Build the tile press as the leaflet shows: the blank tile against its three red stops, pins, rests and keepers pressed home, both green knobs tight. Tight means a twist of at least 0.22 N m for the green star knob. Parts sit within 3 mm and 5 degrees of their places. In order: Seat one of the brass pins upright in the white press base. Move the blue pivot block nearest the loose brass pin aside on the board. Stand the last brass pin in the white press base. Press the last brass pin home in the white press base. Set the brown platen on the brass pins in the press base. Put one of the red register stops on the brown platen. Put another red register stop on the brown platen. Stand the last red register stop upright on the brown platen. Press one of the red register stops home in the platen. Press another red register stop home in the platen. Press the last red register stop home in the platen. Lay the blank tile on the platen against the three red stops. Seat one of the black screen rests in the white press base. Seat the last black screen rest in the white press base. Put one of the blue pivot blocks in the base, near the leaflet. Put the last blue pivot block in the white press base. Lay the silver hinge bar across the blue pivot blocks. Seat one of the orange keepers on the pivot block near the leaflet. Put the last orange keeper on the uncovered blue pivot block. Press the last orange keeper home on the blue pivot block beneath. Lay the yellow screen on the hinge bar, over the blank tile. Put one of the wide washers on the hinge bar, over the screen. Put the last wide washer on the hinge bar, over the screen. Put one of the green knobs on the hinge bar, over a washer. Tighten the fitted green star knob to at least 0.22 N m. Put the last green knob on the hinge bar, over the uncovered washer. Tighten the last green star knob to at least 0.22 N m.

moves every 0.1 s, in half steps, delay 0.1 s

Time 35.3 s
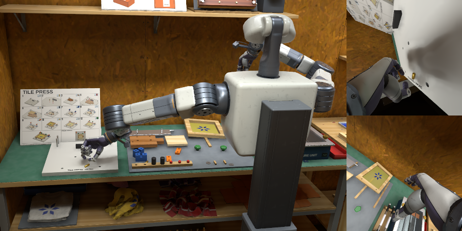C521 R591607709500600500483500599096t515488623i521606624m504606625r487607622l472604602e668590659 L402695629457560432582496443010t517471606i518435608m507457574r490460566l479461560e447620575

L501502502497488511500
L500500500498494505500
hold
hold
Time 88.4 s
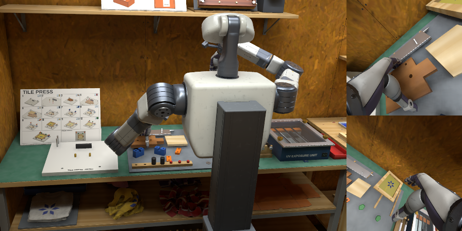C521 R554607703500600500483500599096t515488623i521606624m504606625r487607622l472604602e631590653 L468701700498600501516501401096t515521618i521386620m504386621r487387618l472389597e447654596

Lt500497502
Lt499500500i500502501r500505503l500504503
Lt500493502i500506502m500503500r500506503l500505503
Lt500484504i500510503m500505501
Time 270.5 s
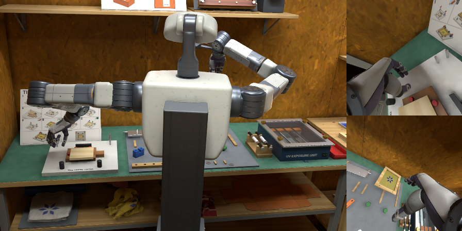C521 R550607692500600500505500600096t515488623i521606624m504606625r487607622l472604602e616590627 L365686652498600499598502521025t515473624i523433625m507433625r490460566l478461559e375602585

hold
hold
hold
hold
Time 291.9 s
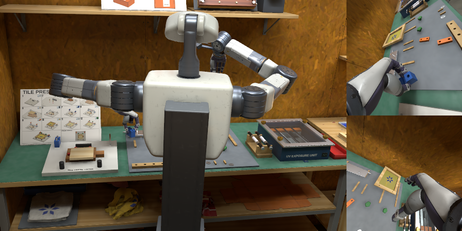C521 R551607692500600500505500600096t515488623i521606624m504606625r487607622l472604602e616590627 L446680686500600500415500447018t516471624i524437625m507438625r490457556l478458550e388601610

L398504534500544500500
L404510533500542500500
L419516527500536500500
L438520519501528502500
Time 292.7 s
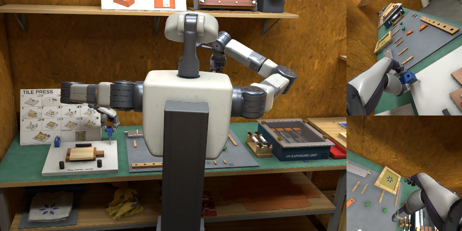C521 R551607692500600500505500600096t515488623i521606624m504606625r487607622l472604602e616590627 L420684695500600500401500483018t516471624i524437625m507438625r490457556l478458550e395610618

hold
hold
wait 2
L502504499500506500500e506496506
L504508498501510502500
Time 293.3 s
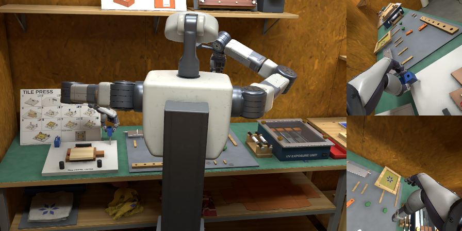C521 R551607692500600500505500600096t515488623i521606624m504606625r487607622l472604602e616590627 L420684695500600500401500483018t516471624i524437625m507438625r490457556l478458550e395610618

L504512498
L502512499
L500512500
L500512500
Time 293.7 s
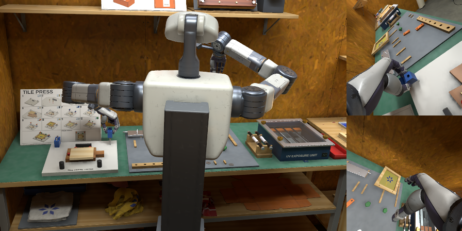C521 R551607692500600500505500600096t515488623i521606624m504606625r487607622l472604602e616590627 L420686694499600500401499487018t516471624i524437625m507438625r490457556l478458550e397610619

L500512500
L500512500
L500512500
L500512500
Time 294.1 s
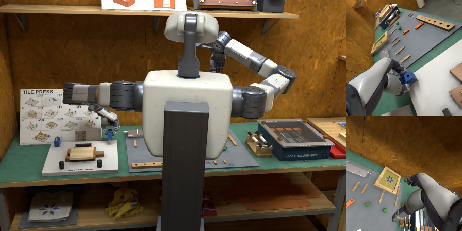C521 R551607692500600500505500600096t515488623i521606624m504606625r487607622l472604602e616590627 L420688694499600500401499487018t516471624i524437625m507438625r490457556l478458550e397612619

L500512500
L500512500
L500514500
L500514500
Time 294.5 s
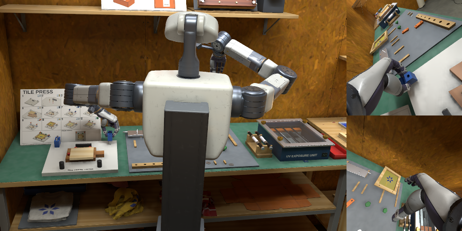C521 R551607692500600500505500600096t515488623i521606624m504606625r487607622l472604602e616590627 L420691694499600500401499487018t516471624i524437625m507438625r490457556l478458550e398613620

L500512500
L500510500
L500512500
L500512500
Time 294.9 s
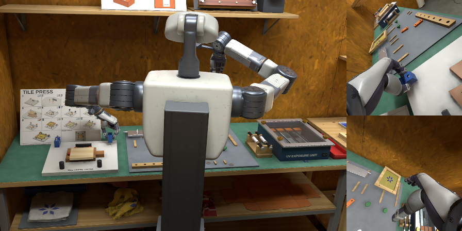C521 R551607692500600500505500600096t515488623i521606624m504606625r487607622l472604602e616590627 L420693694499600500401499487018t516471624i524437625m507438625r490457556l478458550e399615620

L500512500
L500512500
L500512500
L500512500t500485496i499506499m499508497
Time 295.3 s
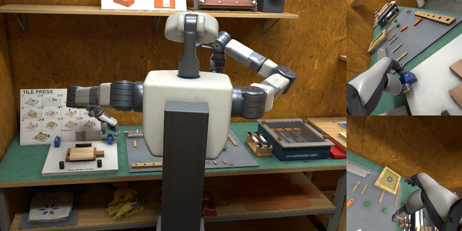C521 R551607692500600500505500600096t515488623i521606624m504606625r487607622l472604602e616590627 L420696694499600500401499487018t516471624i524437625m507438625r490457556l478458550e400616621

L500506500t500496499i500502500m500502499
Lt500501500i500499500m500499500
L500498500t500503500i500497500m500497500
L500498500t500505500i500494500m500494500
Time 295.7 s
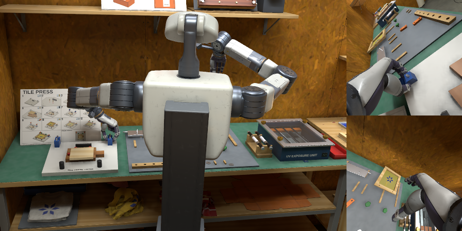C521 R551607692500600500505500600096t515488623i521606624m504606625r487607622l472604602e616590627 L420697694499600500401499487022t515473624i524436625m507436626r490457556l478458550e401617621

L500496500t500506500i500492500m500491500r500501502l500501501
Lt500504500i500495500m500494500r500502506l501502505
Lt500501500r500502504l501503505
Lr500502506l501502506
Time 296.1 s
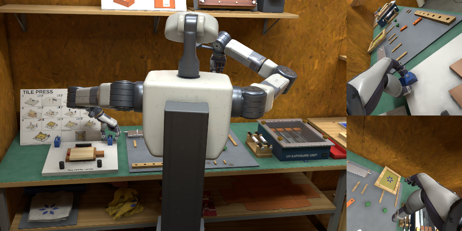C521 R551607692500600500505500600096t515488623i521606624m504606625r487607622l472604602e616590627 L420696694499600500401499487034t515478624i524429625m507428626r490459559l478460553e401617621

Lm499500500r500501505
Ll500500503
hold
L500492500r500500501l500500501
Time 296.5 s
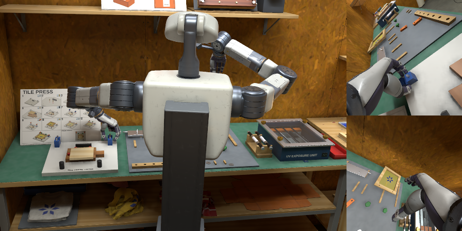C521 R551607692500600500505500600096t515488623i521606624m504606625r487607622l472604602e616590627 L420696694499600500401499487034t515478624i524429625m506428626r490460565l479461558e401617621

L500480500t500501500i500499500m500499500r500500501l500500501
L504468498500492500500t500513500i500487500m500487500
L510458497500480500500t500522500i500478500m500478500e464466478
L521456498499470498500t500520500
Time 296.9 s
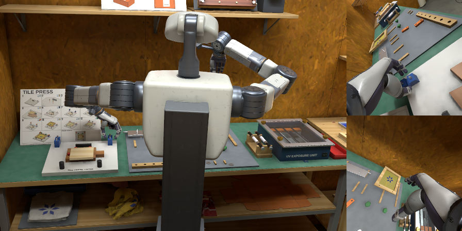C521 R551607692500600500505500600096t515488623i521606624m504606625r487607622l472604602e616590627 L421692694499600500401499484047t515484625i524422626m506421626r490460566l478461559e399615620

L536454504499462498500
L548460509502458499500
L551466516502456499500
L554474521502458499500
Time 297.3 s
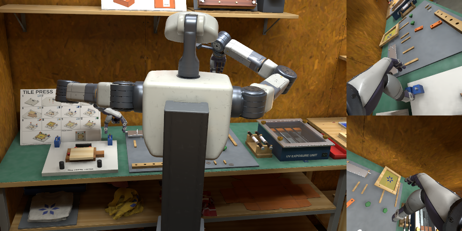C521 R551607692500600500505500600096t515488623i521606624m504606625r487607622l472604602e616590627 L428684695499600500408499460078t515500625i524407625m506406626r490460566l478461559e392608614

L557482526499458498500
L558486528500456500500e510472519
L557490531500456500500e516468526
L556492534502458499500e524466533
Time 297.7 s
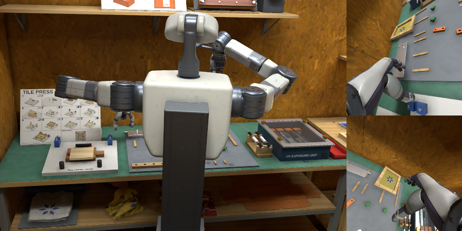C521 R551607692500600500505500600096t515488623i521606624m504606625r487607622l472604602e616590627 L439680700499600500424500435079t515500625i524407625m506406626r490460566l478461559e392603615

L555496536501456497500
L555500539500456500500
L555504539500456500500
L555506544500456500500
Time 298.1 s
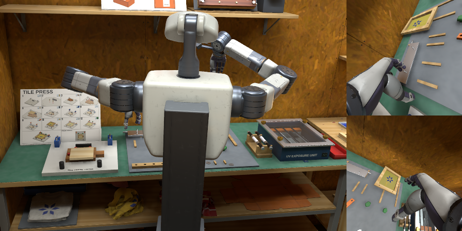C521 R551607692500600500505500600096t515488623i521606624m504606625r487607622l472604602e616590627 L449680707499600500445500417079t515500625i524407625m506406626r490460566l478461559e398597622

L555508548502456499500
L551514550502456499500
L548516552502456499500e573508548
L546524553500456500500
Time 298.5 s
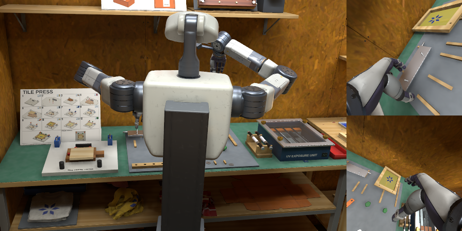C521 R551607692500600500505500600096t515488623i521606624m504606625r487607622l472604602e616590627 L459682716500600501471501404079t515500625i524407625m506406626r490460566l478461559e409594632

L544526554500456500500
L540534549500456500500
L532542544502458499500
L522544533502464499500
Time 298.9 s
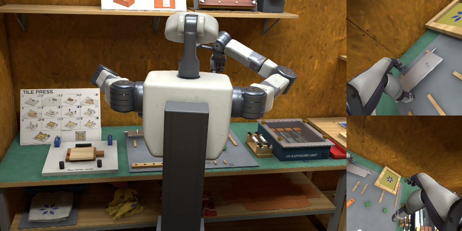C521 R551607692500600500505500600096t515488623i521606624m504606625r487607622l472604602e615590627 L468688726500600500499500400079t515500625i524407625m506406626r490460566l478461559e425599640

L510538524502472499500
L503524514500482500500
L501512506
hold
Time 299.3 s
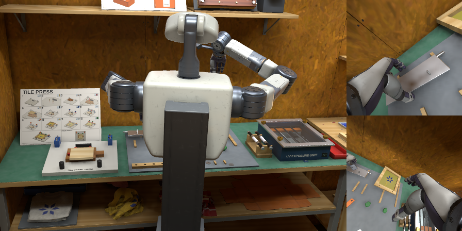C521 R551607692500600500505500600096t515488623i521606624m504606625r487607622l472604602e615590627 L470694731500600501517501401079t515500625i524407625m506406626r490460566l478461559e436607642

hold
hold
L501514502504500503500
L502530504505500504500
L504536503
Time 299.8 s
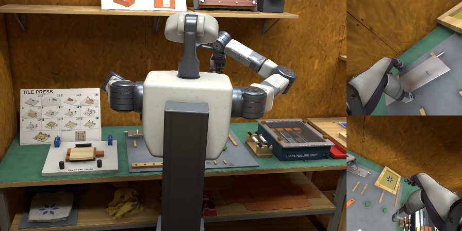C521 R551607692500600500505500600096t515488623i521606624m504606625r487607622l472604602e616590627 L470695731500600501517501401079t515500625i524407625m506406626r490460566l478461559e437607643

L501530502502500504500
L499524503e519514501
L498524501
hold
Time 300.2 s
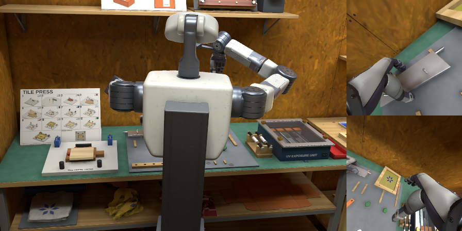C521 R551607692500600500505500600096t515488623i521606624m504606625r487607622l472604602e616590627 L470701731497600503517503401079t515500625i524407625m506406626r490460566l478461559e440612643

hold
L500502500
Lt500496500i500505500m500505500
hold
Lt500495500i500505500
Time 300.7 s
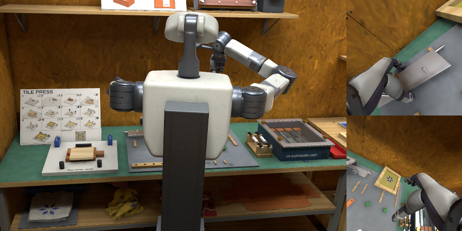C521 R551607692500600500505500600096t515488623i521606624m504606625r487607622l472604602e616590627 L470703731497600503517503401078t515501624i524408625m506407626r490460566l478461559e442613642

Lt500495500i500503500m500504500
Lt500495500
Lt500496500i500502500m500501499
Lt500487500i499507500m500505499r500500498l501499499
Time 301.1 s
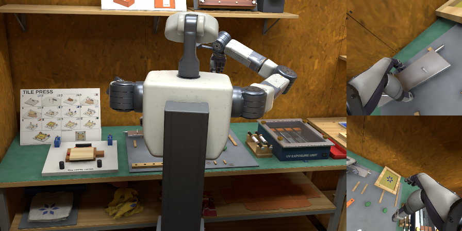C521 R551607692500600500505500600096t515488623i521606624m504606625r487607622l472604602e616590627 L470703731497600503517503401068t515496624i524413625m506413626r490460566l478461559e442613642

Lt501478499i499511500m500510498r500500497l501500497
Lt501478499i499511500m500510499r500500497l501500497
Lt502470496i499515499m500513498r500500497l501500497
Lr500500497l501500498
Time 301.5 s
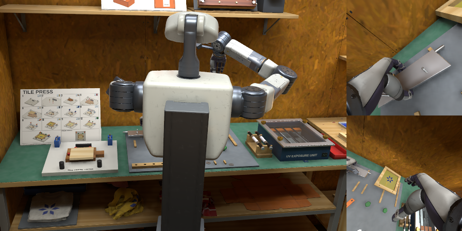C521 R551607692500600500505500600096t515488623i521606624m504606625r487607622l472604602e616590627 L470703731497600503517503401060t515492625i524417626m506416625r490460563l479461557e442613642

Lt502468494i499517498m500515497r500500497l500500498
Lr500500497l500500498
Ll500500498
Lr500499497l500499498
hold
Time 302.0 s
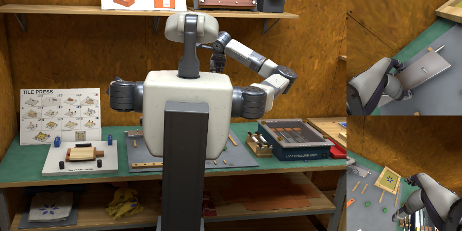C521 R551607692500600500505500600096t515488623i521606624m504606625r487607622l472604602e616590627 L470703731497600503517503401059t515491624i524417626m506417625r490460559l479460553e441613642

hold
L501494502r500499499l500499499
L501484502
L499472503
L498458501r499499499l500499499
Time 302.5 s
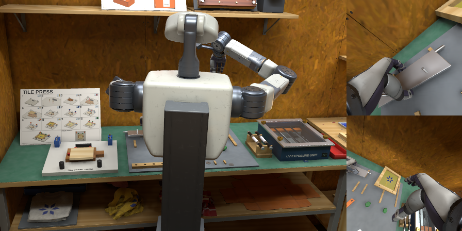C521 R551607692500600500505500600096t515488623i521606624m504606625r487607622l472604602e616590627 L470702731497600503517503401059t515491624i524417626m506417625r490459557l478459552e441612643

L487438498
L471418493499500498500e450438499
L445408486
L422416473497500499500
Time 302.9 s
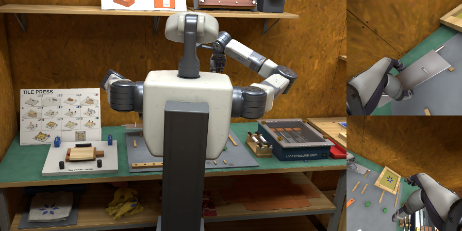C521 R551607692500600500505500600096t515488623i521606624m504606625r487607622l472604602e616590627 L467690731498600503517503401059t515491624i524417626m506417625r490458556l478458551e435605643

L404432460
Re498500501 L396444453497500499500e401450453
L393456448e403456445
L394464445497502499500e406470439
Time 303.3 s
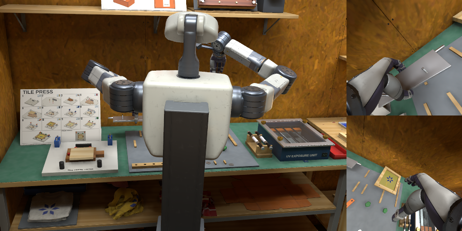C521 R550607692500600500505500600096t515488623i521606624m504606625r487607622l472604602e616590627 L448677723498600502517502401059t515491624i524417626m506417625r490458556l478458551e416593636

Re501500502 L392476442e405494428
L391484440497500499500
L391492435497500499500
L393494434497500499500
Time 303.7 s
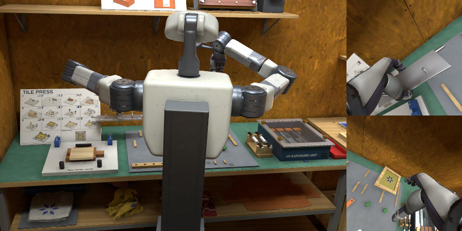C521 R551607692500600500505500600096t515488623i521606624m504606625r487607622l472604602e616590627 L427674712498600500516501401059t515491624i524417626m506417625r490458556l478458551e398590623

L396498433497500499500
L397504430497500499500
L399516429497500499500
L402524430497500499500
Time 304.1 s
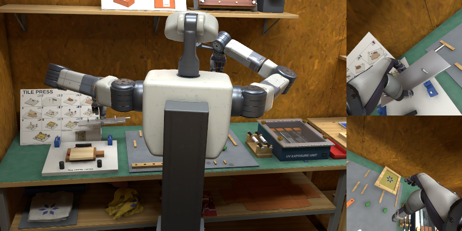C521 R551607692500600500505500600096t515488623i521606624m504606625r487607622l472604602e616590627 L407674699499600499516499401059t515491624i524417626m506417625r490458556l478458551e385591607

L407536431
L419544437497500499500
L443548453t503469495m499515497r500499500
L469544471
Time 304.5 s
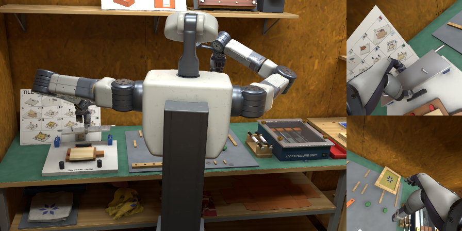C521 R550607692500600500505500600096t515488623i521606624m504606625r487607622l472604602e616590627 L390682686500600497516497401059t515491624i524417626m506417625r490458556l478458551e378593593

L489528488
hold
hold
hold
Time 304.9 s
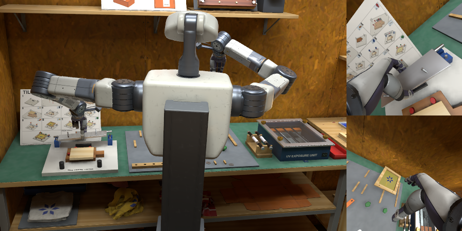C521 R551607692500600500505500600096t515488623i521606624m504606625r487607622l472604602e616590627 L387687684500600497516497401059t516491624i524417626m506417625r490457556l478458551e377595592

hold
hold
hold
L503496501
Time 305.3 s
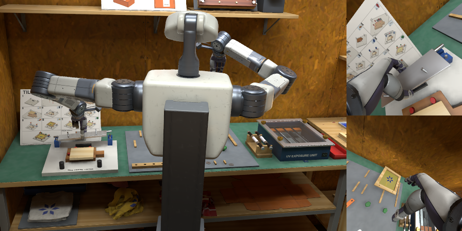C521 R550607692500600500505500600096t515488623i521606624m504606625r487607622l472604602e615590627 L387687684500600497516497401059t516491624i524417626m506417625r490457556l478458551e377595592

hold
hold
hold
hold
L504500498499500507500
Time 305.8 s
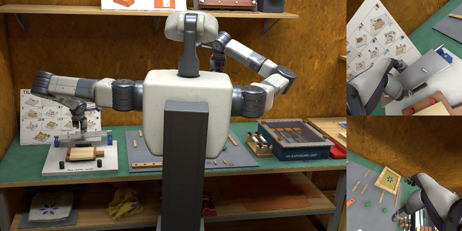C521 R550607692500600500505500600096t515488623i521606624m504606625r487607622l472604602e615590627 L387687684500600497516497401059t516491624i524417626m506417625r490457556l478458551e377595592

L506504499500502513500
L509508500501502515500
L507508501501502511500
L506508499501500506500
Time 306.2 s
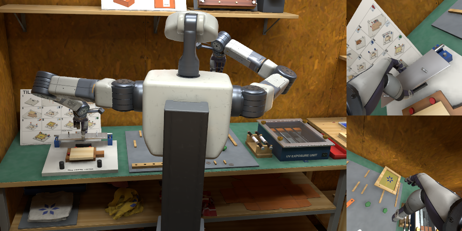C521 R550607692500600500505500600096t515488623i521606624m504606625r487607622l472604602e615590627 L388689684492600497515499401059t516491625i524417626m506417625r490457556l478458551e378596593

L502508499
L502508499t501468495
L500508500
L502510499
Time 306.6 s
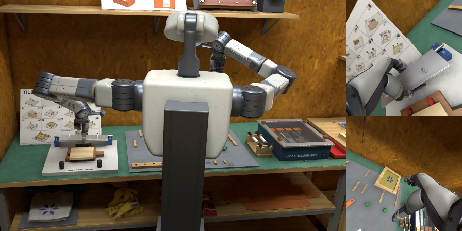C521 R550607692500600500505500600096t515488623i521606624m504606625r487607622l472604602e615590627 L388691684491600498516499401059t516491625i524417626m506417625r490457556l478458551e378597594

L502510499
L502510499
L500508500
L500512500t500476497i499512499m500511498
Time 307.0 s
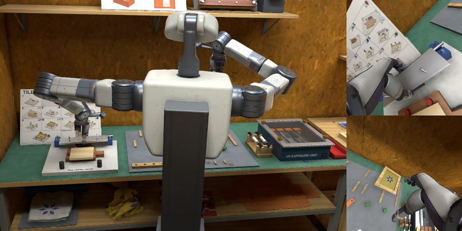C521 R550607692500600500505500600096t515488623i521606624m504606625r487607622l472604602e615590627 L388693684491600498516499401059t516491625i524417626m506417625r490457556l478458551e379597595

Lt500492500i500504500m500504500
L500500500t500501500i500499500m500499500
Lt500503500i500496500m500496500
Lt500504500i500495500m500495500
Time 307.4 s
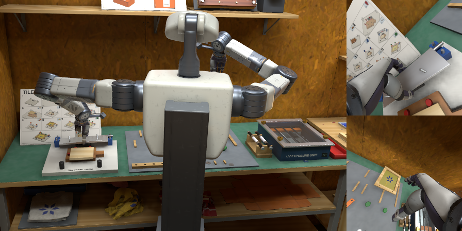C521 R551607692500600500505500600096t515488623i521606624m504606625r487607622l472604602e616590627 L388693684490600498516500401062t515494625i524416626m506416625r490457556l478458551e379598595

Lt500507500i500491500m500491500r500501502l500502504
Li500494500m500494500r500502506l500501503
Lt500502500i500497500r500501504l501502506
Lt500497500i500504500m500505500r500501508l501501506
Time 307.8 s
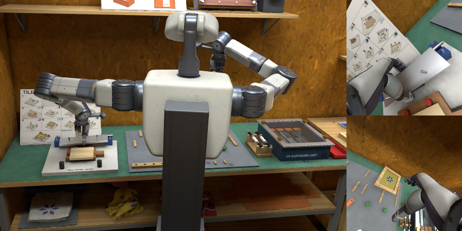C521 R551607692500600500505500600096t515488623i521606624m504606625r487607622l472604602e616590627 L388694684491600498516499401077t515501625i524408626m506408625r490459560l478460554e379598595

Ll501501505
Lt500496500r500501504
Lt499496500i500503500
hold
Lt500501500i500499500
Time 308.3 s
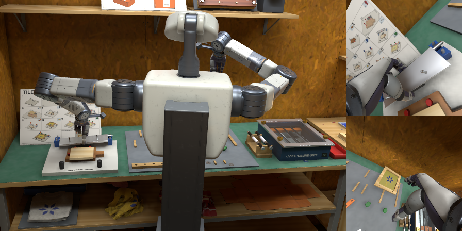C521 R551607692500600500505500600096t515488623i521606624m504606625r487607622l472604602e615590627 L388694684490600498516499401067t515495625i524413626m506413625r490460566l479461560e379598595

Lt500493500i500503500m500504499r500500499l500500499
Lt501484500i500507500m500509499r500500497l500500497
Lt501473497i499513499m500513498l501500497
Lt500500499i500498500m501498501r500500501l500500501
Lt500498500i500501500m500502500
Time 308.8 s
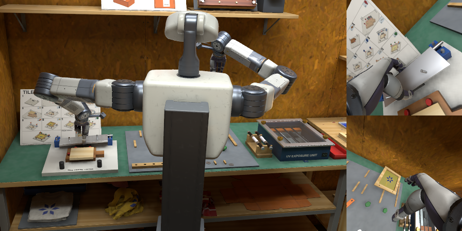C521 R551607692500600500505500600096t515488623i521606624m504606625r487607622l472604602e615590627 L388694684490600498516499401060t515492625i524416626m506416625r490460564l479461557e379598595

L500498500t501485499i500507499m500508499r500499500l500500501
Lt502472497i499514499m500514497r500500497l501500497
Lt502468495i499515498m500515497r500500497l501499497
Lt502468494i499516498m500516496r500500497
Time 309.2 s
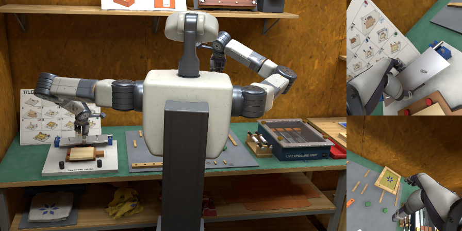C521 R551607692500600500505500600096t515488623i521606624m504606625r487607622l472604602e616590627 L388694684490600498515499401060t515492625i524417625m506417625r490459564l479461558e379598595

Lr500500497l501499498
Lm499517497l500500498
Lr500500497l500500498
hold
Lr500499497l500499498
hold
